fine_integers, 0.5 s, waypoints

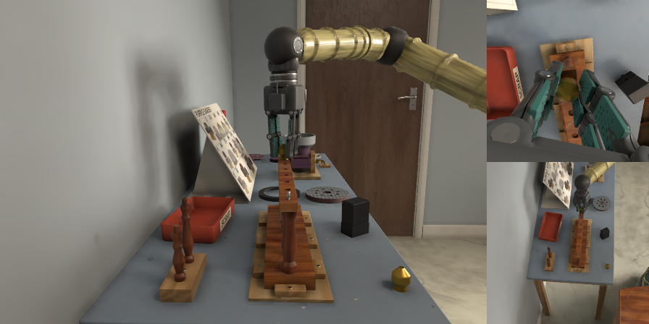R 724 -221 175, 0 0 -100, -90 43 0, 25. Camera 759 611 321, 7 -98 -21, -100 -7 -3
72377,-22068,17500,-16800,26509,19,2492

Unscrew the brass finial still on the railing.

72427,-22019,17572,-26874,16266,-66,1724
